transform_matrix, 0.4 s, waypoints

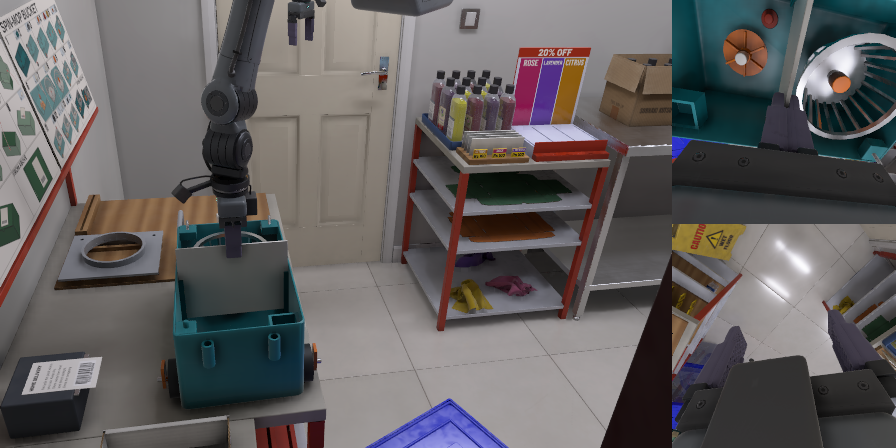R 502 -329 389, 0 0 -100, 0 -100 0, 94. L 24 680 214, 0 0 -100, 65 -76 0, 3. Base. Camera -586 1430 795, 41 -78 -48, -88 -48 4
right matrix: 1.000 -0.001 -0.001 0.502 -0.001 -1.000 -0.001 -0.329 -0.001 0.001 -1.000 0.389; gripper: 0.094
left matrix: 0.757 0.654 0.000 0.024 0.654 -0.757 0.000 0.680 0.000 0.000 -1.000 0.214; gripper: 0.003
base: 0.000 0.000 0.000

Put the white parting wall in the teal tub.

right matrix: 1.000 -0.001 -0.001 0.502 -0.001 -1.000 0.000 -0.329 -0.001 0.000 -1.000 0.389
left matrix: 0.757 0.654 -0.001 0.024 0.654 -0.757 0.002 0.680 0.001 -0.002 -1.000 0.164; gripper: 0.000
